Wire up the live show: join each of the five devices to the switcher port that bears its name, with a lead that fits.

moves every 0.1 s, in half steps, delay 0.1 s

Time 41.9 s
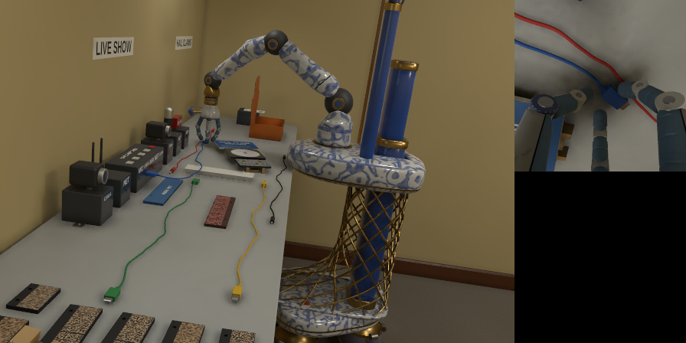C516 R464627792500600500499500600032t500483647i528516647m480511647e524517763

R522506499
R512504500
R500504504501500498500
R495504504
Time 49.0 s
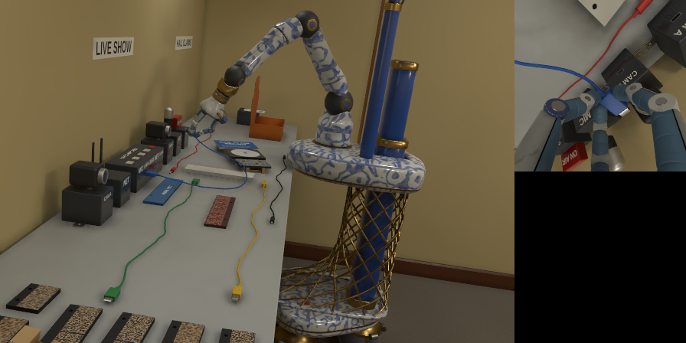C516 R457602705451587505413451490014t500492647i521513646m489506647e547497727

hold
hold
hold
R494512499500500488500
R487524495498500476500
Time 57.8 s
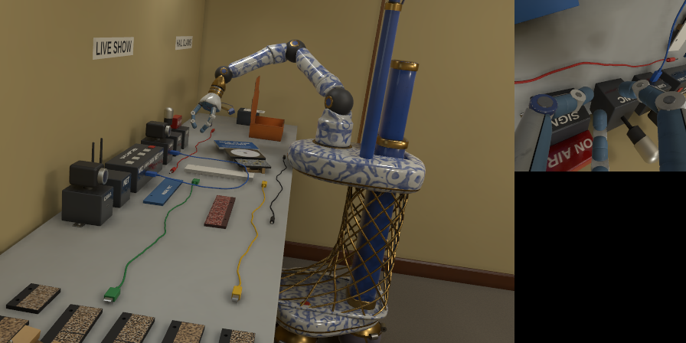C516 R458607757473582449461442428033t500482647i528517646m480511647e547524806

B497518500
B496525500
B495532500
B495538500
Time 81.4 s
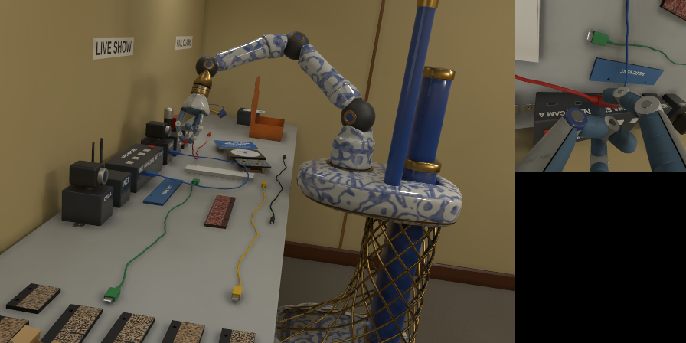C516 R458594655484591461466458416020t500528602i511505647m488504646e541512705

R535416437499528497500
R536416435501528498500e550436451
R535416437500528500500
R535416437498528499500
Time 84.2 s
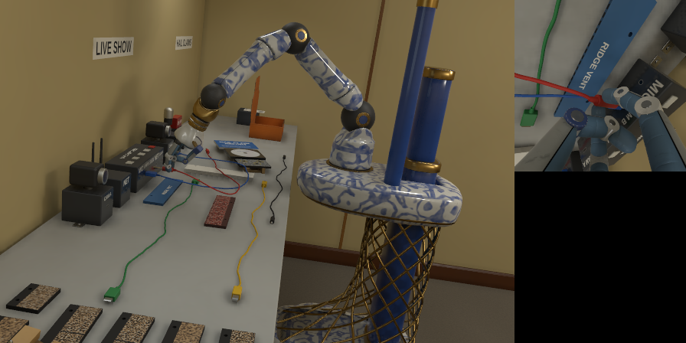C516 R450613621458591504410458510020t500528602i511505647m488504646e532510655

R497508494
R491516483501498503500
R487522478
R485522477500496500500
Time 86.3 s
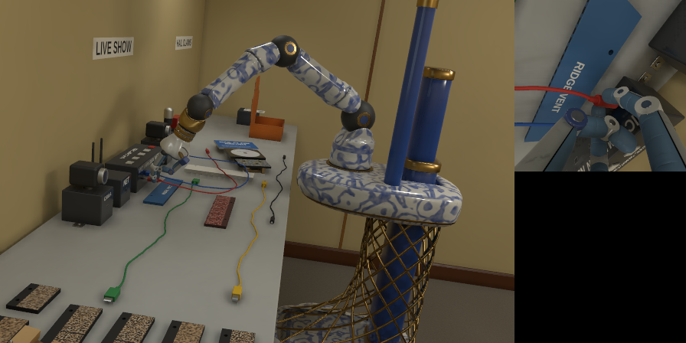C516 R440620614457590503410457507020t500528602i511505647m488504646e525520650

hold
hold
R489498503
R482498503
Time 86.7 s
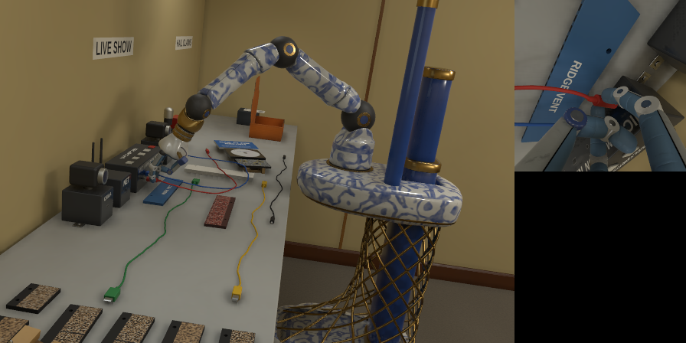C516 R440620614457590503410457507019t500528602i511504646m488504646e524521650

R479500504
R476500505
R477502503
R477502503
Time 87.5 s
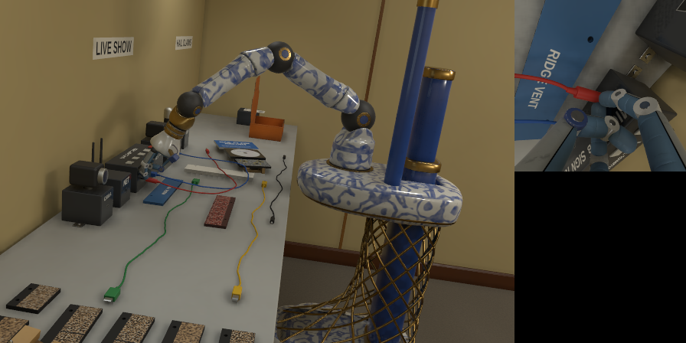C516 R433619615457590503410457508013t500528602i505504644m493503644e521525651

Ri510504503m492506503
Ri514505503m488507503
Ri514505503
Ri510504501m493504501
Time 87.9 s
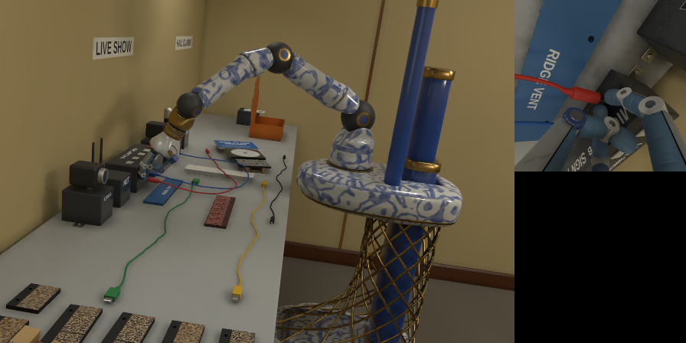C516 R433620615457590503410457508025t500528602i514508646m486508646e521526651

Ri503502500
Rm498502501
Ri499499500m499502501
Rm499503501
Rm500503501
hold
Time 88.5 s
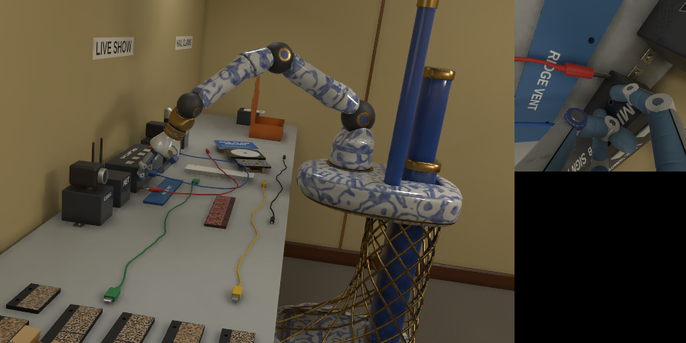C516 R433620615457590503410457508032t500528602i519510647m481511647e521526651

Rm501503501
hold
R503498499m502502499
R521490492501492498500
R544480484501484498500m501501498
R552476482501482498500m499499499
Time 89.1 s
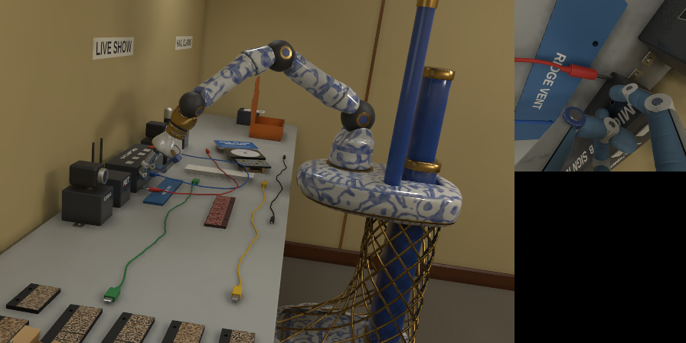C516 R438618613457590501410457502031t500528602i519510647m484512646e524521652

R548478486501484498500m499498500e519466516
R528488491499490497500
Rm499499501
hold
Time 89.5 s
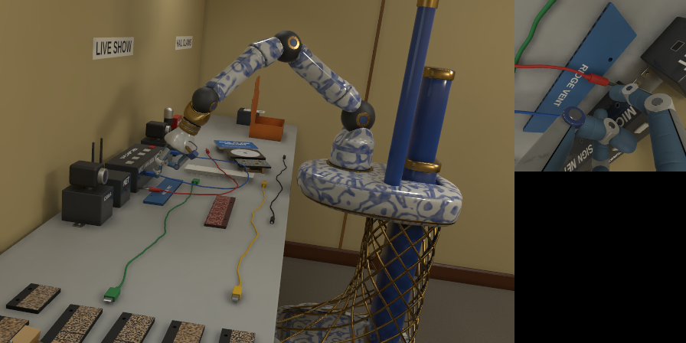C516 R444615611458591498410458495031t500528602i519510647m482511646e527517654

hold
R500520500
R500540500
R500546500
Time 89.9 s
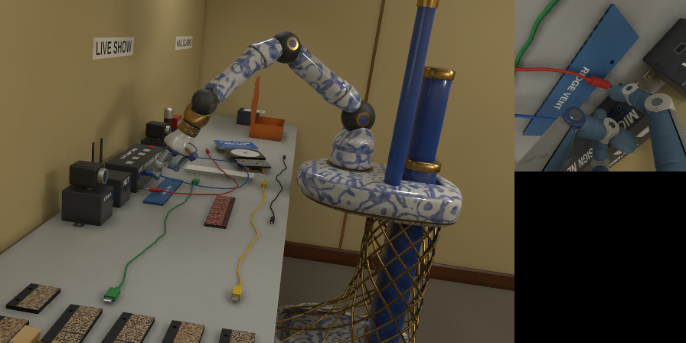C516 R444619611458591498409458495031t500528602i519510647m482510647e525519653

R500540500
R502532501500498500500
R500522500
R500510500
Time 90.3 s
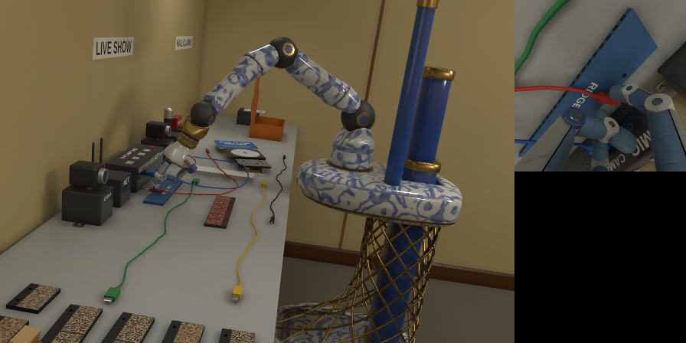C516 R444626611458591498409458495031t500528602i519510647m482510647e524521651

hold
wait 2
R500502500
R500504500
hold
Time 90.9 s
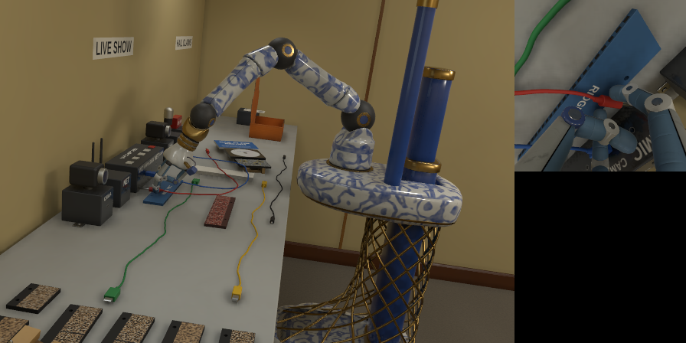C516 R444627611458591497409458495031t500528602i519510647m482510647e523522651

Ri499501500
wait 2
R502498501m501500500
R502496501
R500496500i500499500m500499500
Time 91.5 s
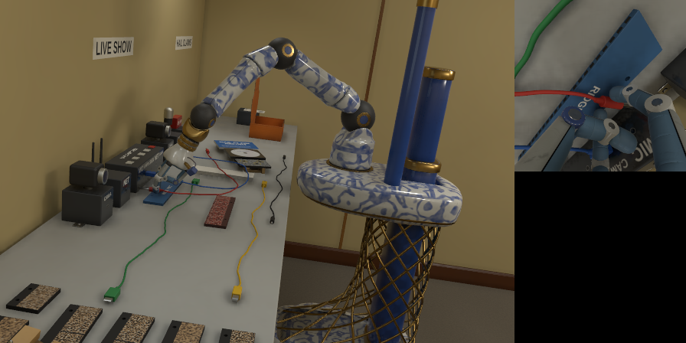C516 R444627611458591498409458495031t500528602i518511646m482511647e523522651

hold
hold
Ri492495500m508496500
hold
hold
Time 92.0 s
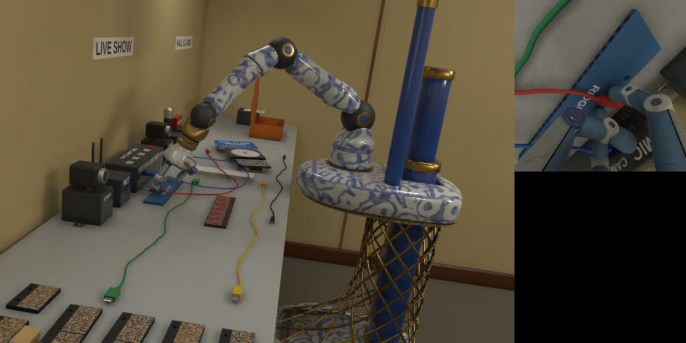C516 R444627611458591497409458495025t500528602i514508647m485508647e523522651

Ri496498499m505498499
Ri493497498m507497498
Ri491496497m509496497
Ri489495496m511495496
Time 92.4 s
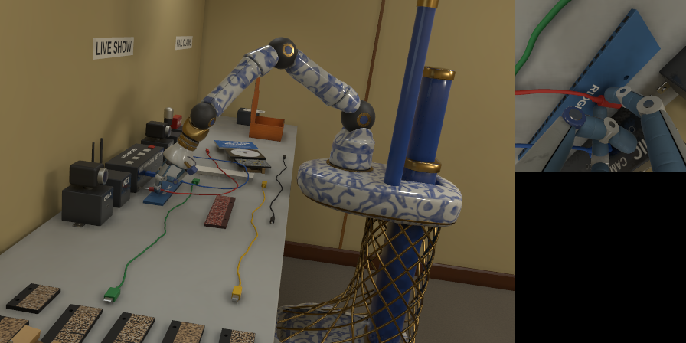C516 R444627611458591497409458495022t500528602i513507648m488507648e523522651

Ri487494494m512494494
Ri485495493m513495493
hold
hold
hold
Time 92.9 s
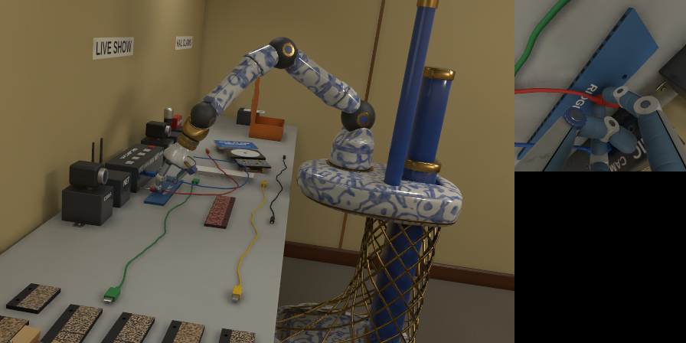C516 R444626611458591497410458495020t500528602i512504648m488504647e524522651

R502492501
R502480501
R500464500
R500458500
R499472502
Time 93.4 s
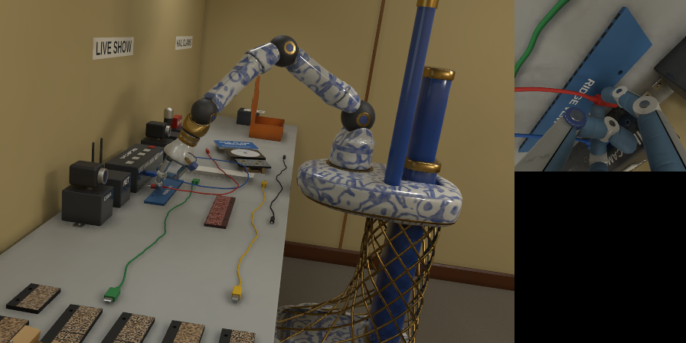C516 R444622611458591497409458495019t500528602i511503647m488503647e525520652

hold
R500498500
hold
hold
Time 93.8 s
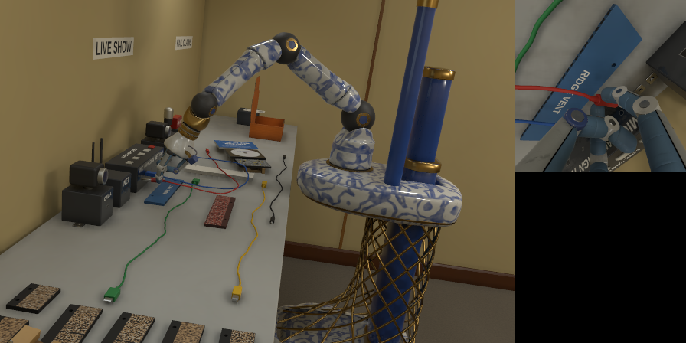C516 R444619611458591497409458495019t500528602i511503647m488503647e526518653

hold
R506494510500504500500
R511488521500510500500
R519482535500518500500
R522476541500520500500
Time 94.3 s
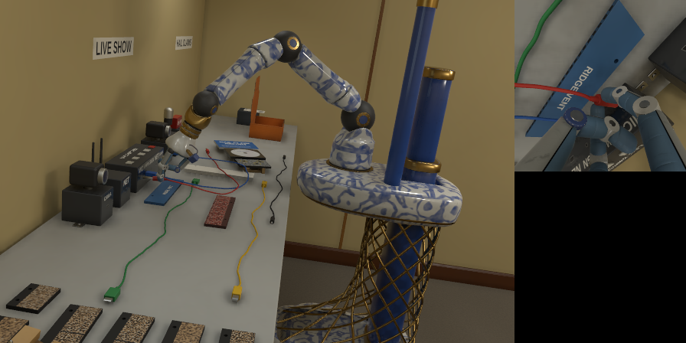C516 R446617614458591499409458499019t500528602i511503647m488503647e528514653

R522478538500518500500
R516484528500514500500
R508492514502508501500
hold
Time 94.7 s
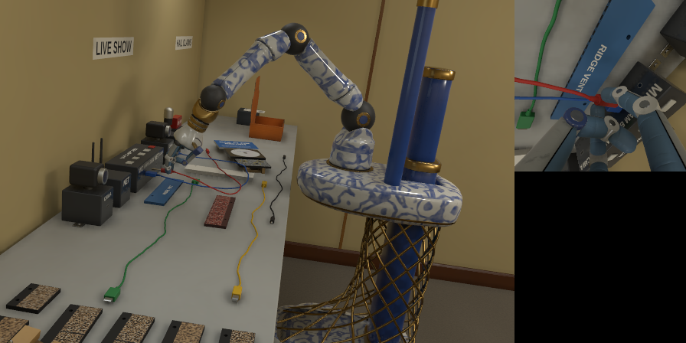C516 R450614621458591504410458510019t500528602i511503647m488503647e532510654

hold
hold
R495508492
R491516483500498500500
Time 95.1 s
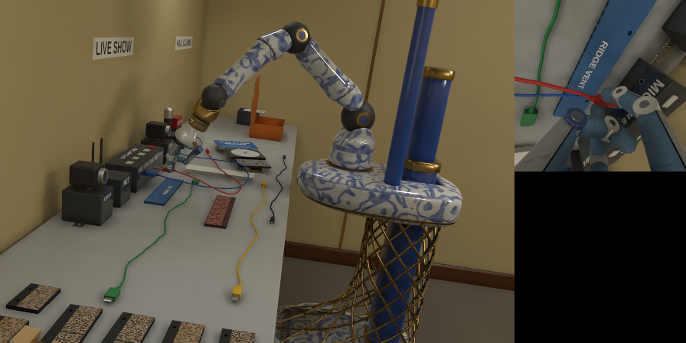C516 R450613621458590505410457510019t500528602i511503647m488503647e532509654

R488522477500496500500
R486520476499496502500
R484520476
R483518478500498500500
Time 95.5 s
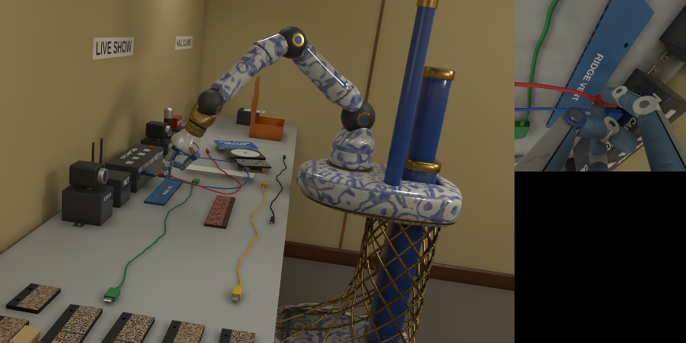C516 R448617617457590504410457508019t500528602i511503647m488503647e529514651

R486514485
R488506493
R494502499499500502500
R497500501
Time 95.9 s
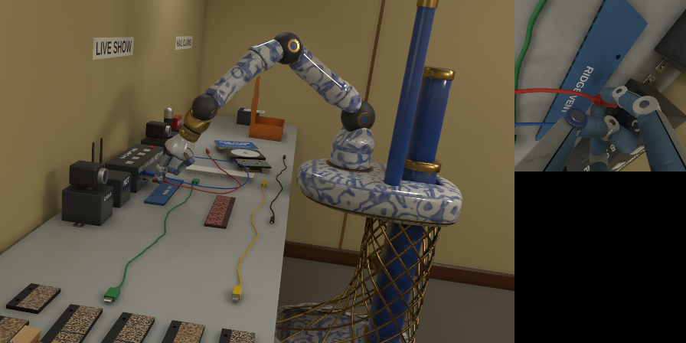C516 R444620613457590504410457508019t500528602i511503647m488503647e526518649

hold
hold
R499498502
R498498503
R494498503
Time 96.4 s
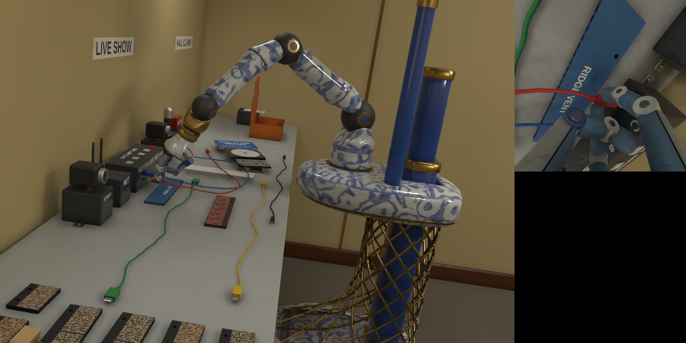C516 R444620613457590503410457508019t500528602i511503647m488503647e526518649

R490500501
R488500500
R487498502
R487498502
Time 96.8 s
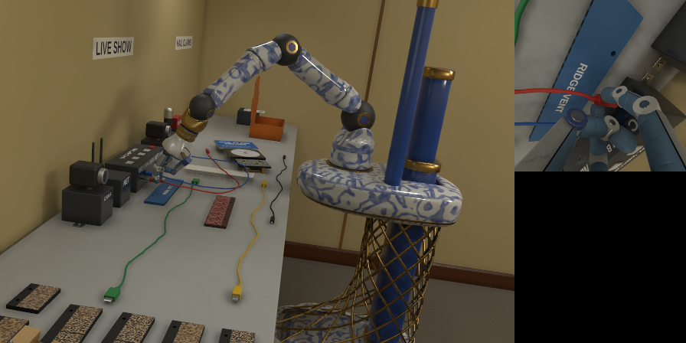C516 R442620614457590503410457508019t500528602i511503647m488503647e525520650

R487500502
hold
hold
hold
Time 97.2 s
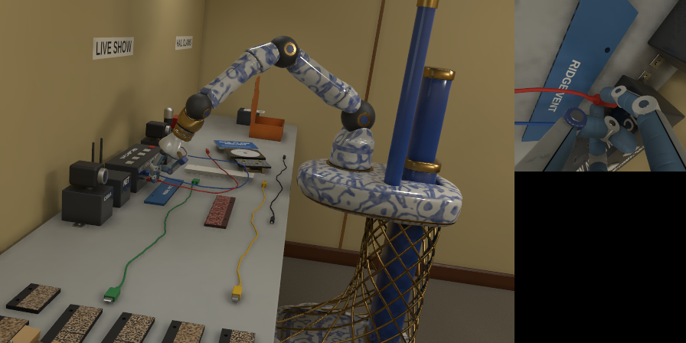C516 R440620614457590503410457508019t500528602i511502647m487502647e525521650

Ri512507500m490506500
Ri512507499m487508499
Ri512507498m487507498
Ri506505500m495505500
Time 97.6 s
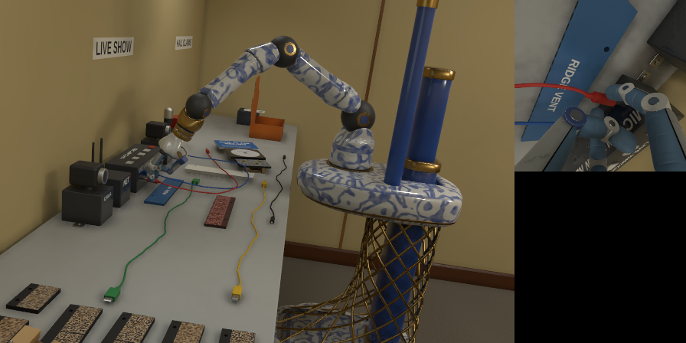C516 R440620614457590503410457508031t500528602i519507646m479507646e525521650

Ri499502501m502502501
Ri496501501m505501501
Rm505500501
hold
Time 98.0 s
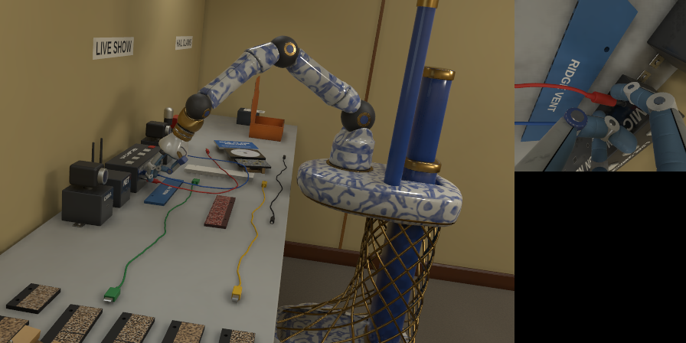C516 R440620614457590503410457508033t500528602i520510646m479510646e524521650

hold
R515512502502504508500
R530520504503506515500e526476464
R527514502502504513500e521482473
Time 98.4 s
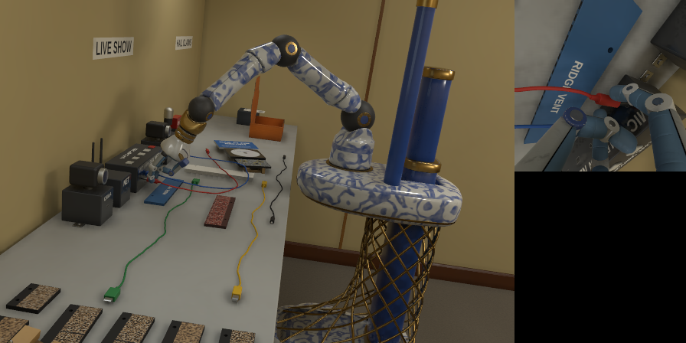C516 R442622615454588505412453509031t500528602i519510646m481510647e526520648

hold
hold
hold
hold
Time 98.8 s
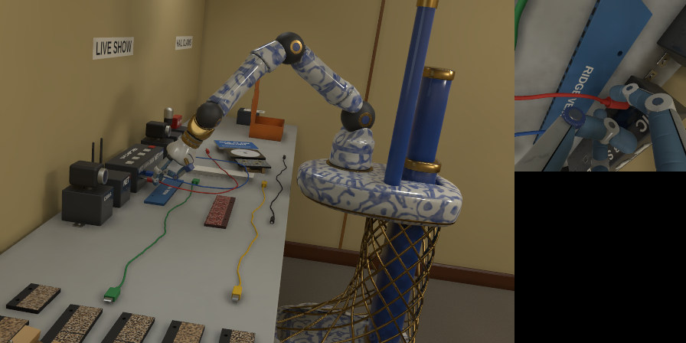C516 R444623615450587506414450510031t500528602i519510646m482510647e528517645

Ri491496500m508495499
Ri484491497m516491496
Ri485492496
Ri481489492m512494495
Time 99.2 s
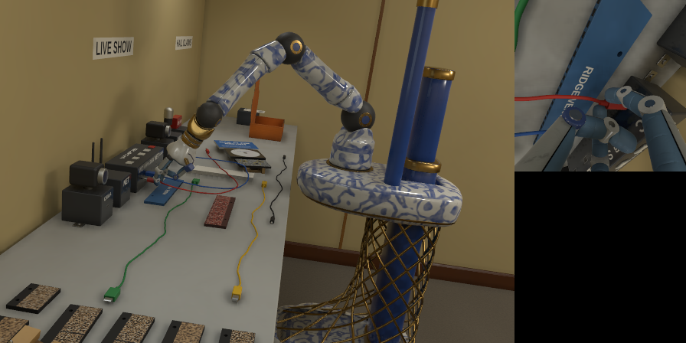C516 R444623615450587506414450510018t500528602i511505646m490505646e528517645

Ri479491489m516493492
Ri476493486m521491488
Ri473494482m524493486
Ri471496480m527494483
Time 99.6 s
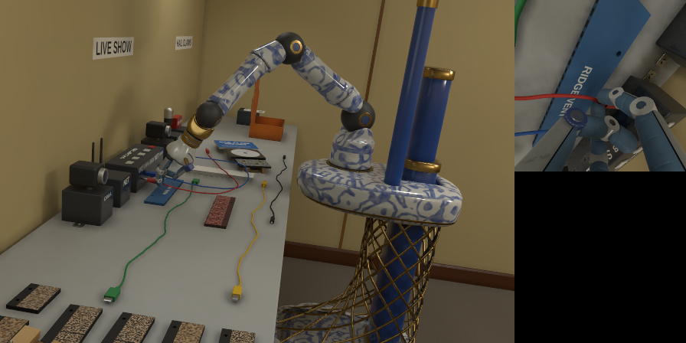C516 R443623615450586506414450510014t500528602i508501646m492502646e528517645

Ri470498479m529495480
Ri468500479m530497480
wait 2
R493494500
R484488500
R479488499
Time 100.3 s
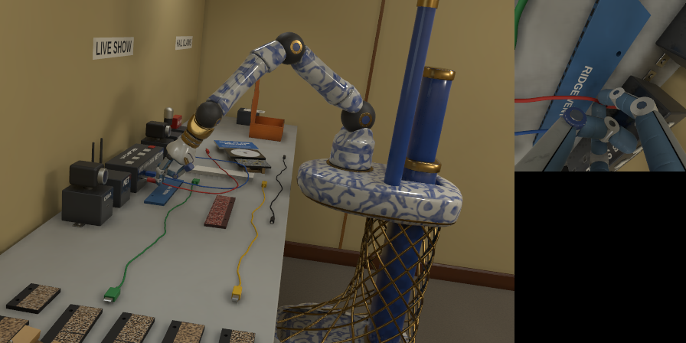C516 R443622614450587506414450510014t500528602i508501646m492503646e528517645

R476496502
R475498504i491503495m511501495
R475498504i487504493m516501492
R473498503i483508491m521504490
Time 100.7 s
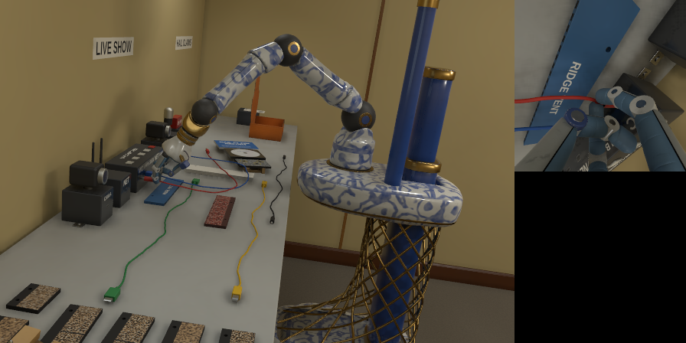C516 R440621615451587506414450510015t500528602i508496643m492497644e526520647

R472500504i478511490m525508489
R469498505i477511490m527508488
R466498506i475509490m528507487
R469496505
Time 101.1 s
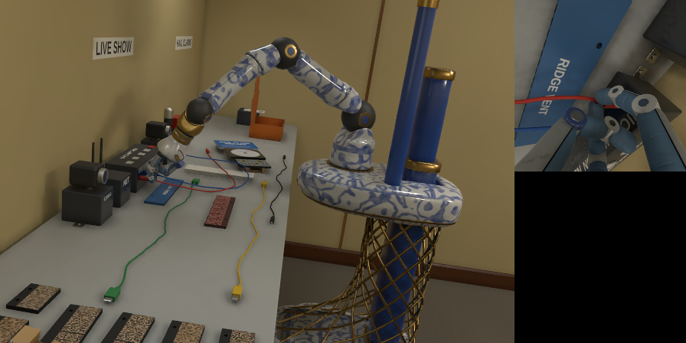C516 R437621615451587506413451510014t500528602i509497642m494497643e525522647

R466496506i488509500m507509500
R469498505i484516499m511517499
Ri484516500m511519500
Rm511519500
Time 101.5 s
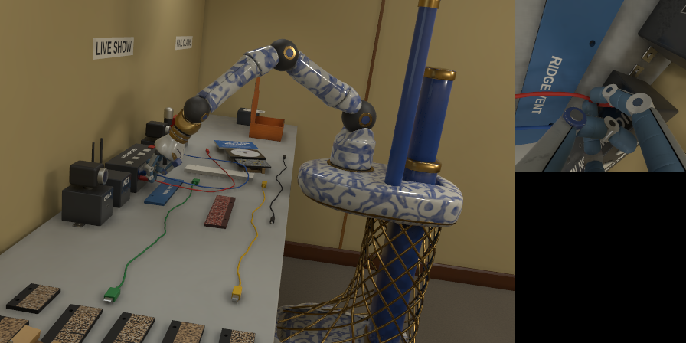C516 R435620614451587506413451510019t500528602i507491642m491491642e524523647

Ri486518500m512519500
Ri487518499m513518500
R479502508
R491504507
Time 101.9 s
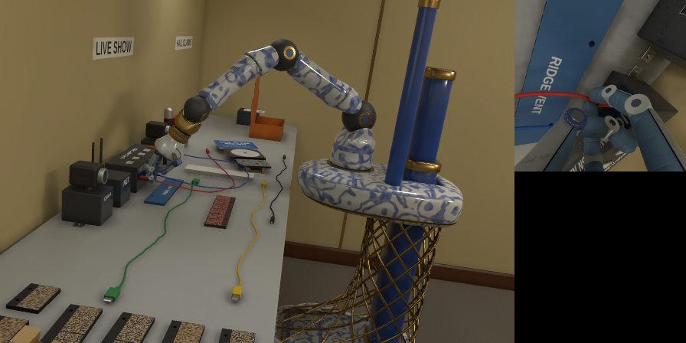C516 R435620614451587506413451510019t500528602i507491642m491491642e524523648

R504504505
R516506505
R520506502
R512504503i489503494m511502495
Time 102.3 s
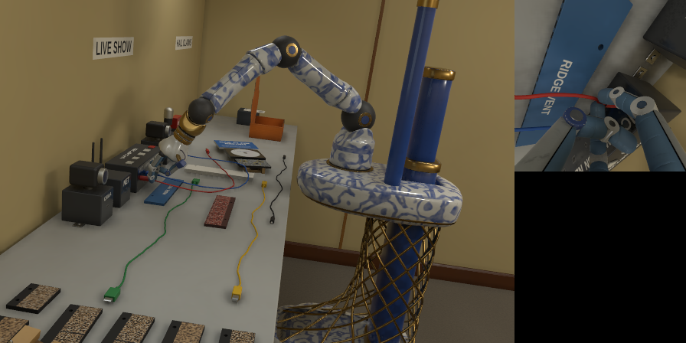C516 R439621614451587506414450510015t500528602i509503647m492503646e525520647

Ri484497489m515496491
Ri482494488m519490486
R501500503i482495489m518491487
Ri482496489m517493488
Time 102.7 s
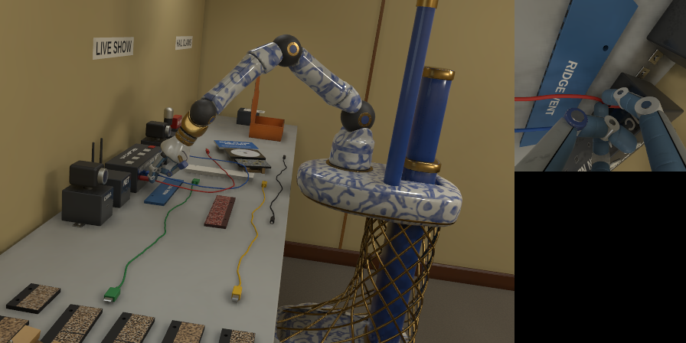C516 R439621615450587506414450510016t500528602i510505646m493505645e526519646

Ri497503495m504500494
Ri511510498m488508498
Ri511509498m488508498
Ri513508498m487507498
Ri509503502m488506502
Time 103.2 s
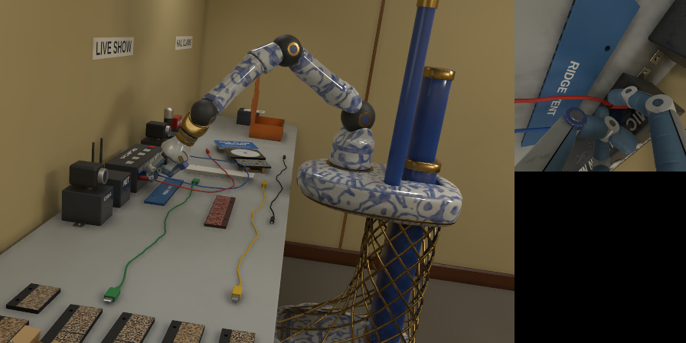C516 R440621615450587506414450510031t500528602i519513643m484511642e527519646

Ri504500503m493502504
Ri500498503m497500504
Ri498498502
Rm501499501
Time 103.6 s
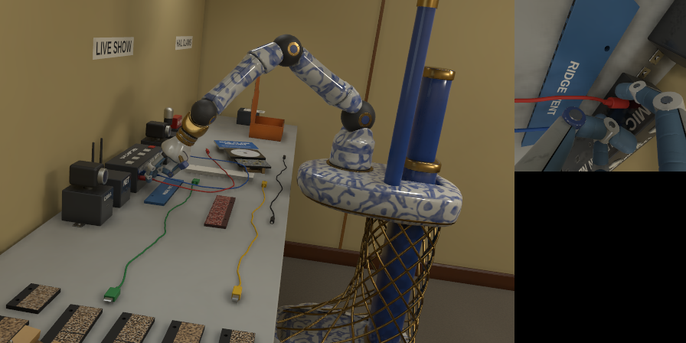C516 R440621615450587506414450510040t500528602i524514646m476514646e527519646

Rm501499501
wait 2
R508480502500502500500
R516460512500504500500
R526452543500512500500
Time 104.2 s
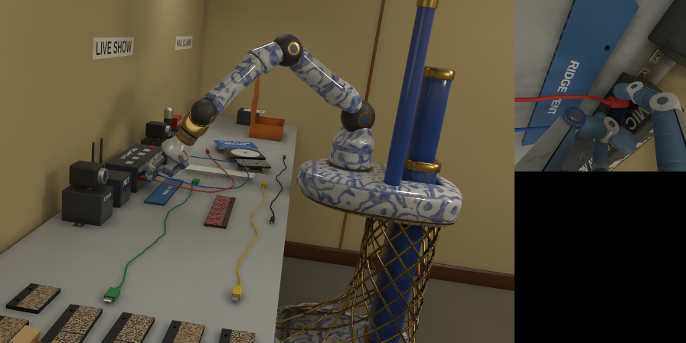C516 R440620615450587506414450510039t500528602i523513647m477513647e527518646

R529458577499522497500
R528472598499528497500
R526486606499530497500e520470537
R522496608499530497500
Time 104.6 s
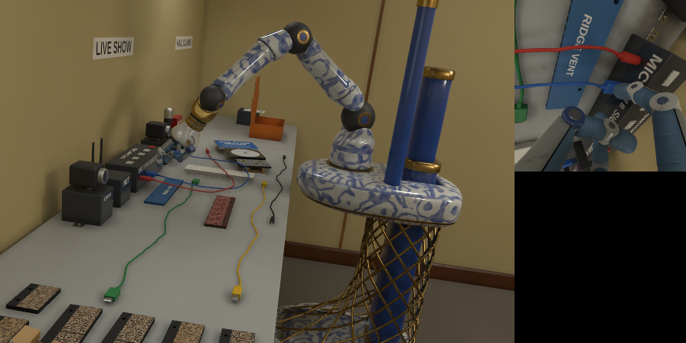C516 R446612629452587512416450522039t500528602i523513647m477513647e534508651

R519500609499532497500
R519502606499532497500
R518502608502530497500
R519504609502530497500
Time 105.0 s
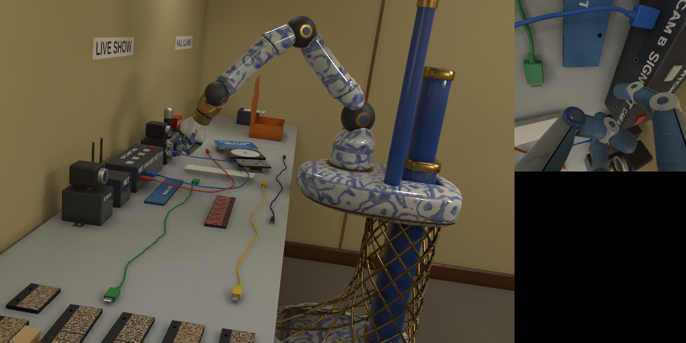C516 R451611652457588522423452541039t500528602i523513647m477513647e537504658

R519504609499530497500
R518502608498530499500
R518502608498530499500e500498539
R518504608499532497500e497502540
